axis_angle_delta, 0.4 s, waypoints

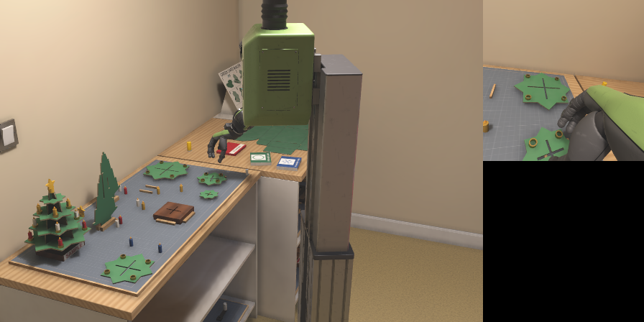R 217 -672 130, 26 13 -96, 58 -82 5, 42, tips 15 18 124, 23 75 125, 6 75 125, -10 40 66. Base. Camera 165 1360 949, -2 -92 -38, -100 3 -1

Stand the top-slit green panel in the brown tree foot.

position: 0.6 0.2 0.0; rotation: -0.44 0.61 0.65 0.3; gripper: 4.3; thumb: 0.0 0.0 0.0; index: 0.0 0.0 0.0; middle: 0.0 0.0 0.0; ring: 0.0 0.0 0.0
base: 0.0 0.0 10.6
